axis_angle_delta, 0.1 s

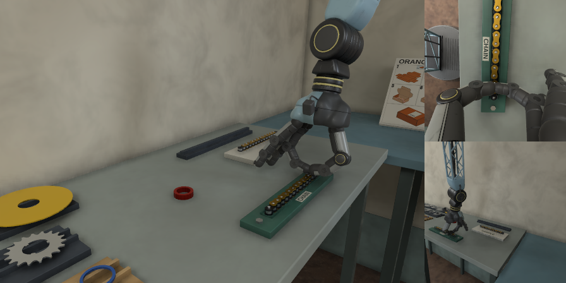R 486 -75 893, 1 24 -97, 100 5 2, 0, tips 0 -11 156, 30 107 170, 0 7 159, -30 107 171. Camera 221 524 1159, 65 -70 -30, -74 -68 0

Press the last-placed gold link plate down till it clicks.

position: -0.1 1.6 0.6; rotation: 0.97 0.16 0.17 0.2; thumb: 0.0 0.5 -0.2; index: 0.0 -0.8 0.4; middle: 0.0 -1.0 -0.5; ring: 0.0 -0.4 0.2
